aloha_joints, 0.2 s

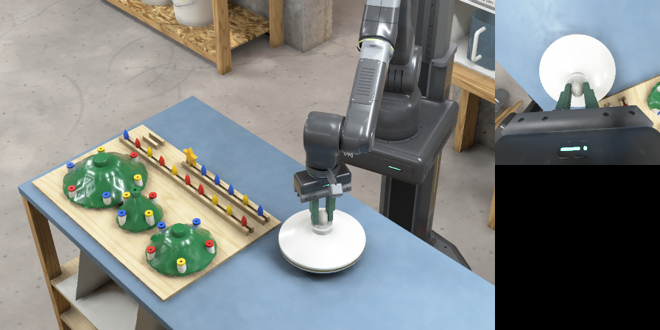R joints -12 37 84 0 60 144, 568 37 102, 0 0 -100, 73 -68 0, 22. Torso joints 479. Base. Camera 1756 582 1298, -67 -41 -63, -49 87 -4
[-0.201, 0.645, 1.460, 0.001, 1.039, 2.517, 0.20, 0.479, 0.000, 0.000, 0.000]

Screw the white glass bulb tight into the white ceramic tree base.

[-0.142, 0.610, 1.433, -0.002, 1.095, 2.404, 0.33, 0.479, 0.000, 0.000, 0.000]
